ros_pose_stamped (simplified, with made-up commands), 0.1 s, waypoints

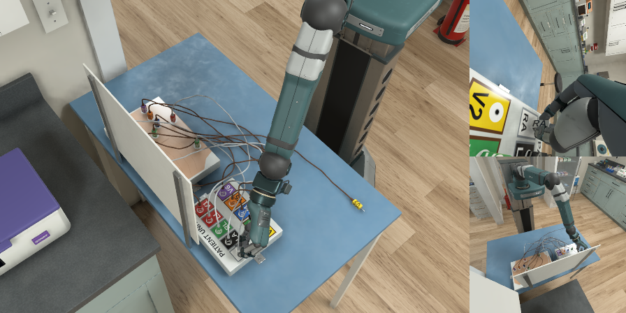R 769 195 57, 48 -30 -82, 63 77 9, 0, tips 14 38 123, 18 59 125, 7 45 62. Base. Camera 1148 493 1199, -42 -36 -83, -65 76 1
pose: {position: {x: 0.7686, y: 0.1954, z: 0.0571}, orientation: {x: 0.335, y: 0.894, z: -0.057, w: 0.292}}
gripper: {position: 0.0000}
thumb: {thumb_x: 0.0143, thumb_y: 0.0380, thumb_z: 0.1228}
index: {index_x: 0.0177, index_y: 0.0594, index_z: 0.1246}
middle: {middle_x: 0.0066, middle_y: 0.0447, middle_z: 0.0622}
base: {forward: 0.0000, left: 0.0000, turn_left: 0.000}

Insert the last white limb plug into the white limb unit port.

pose: {position: {x: 0.7669, y: 0.1938, z: 0.0575}, orientation: {x: 0.332, y: 0.896, z: -0.059, w: 0.289}}
gripper: {position: 0.0037}
thumb: {thumb_x: 0.0132, thumb_y: 0.0354, thumb_z: 0.1228}
index: {index_x: 0.0158, index_y: 0.0620, index_z: 0.1246}
middle: {middle_x: 0.0065, middle_y: 0.0447, middle_z: 0.0630}
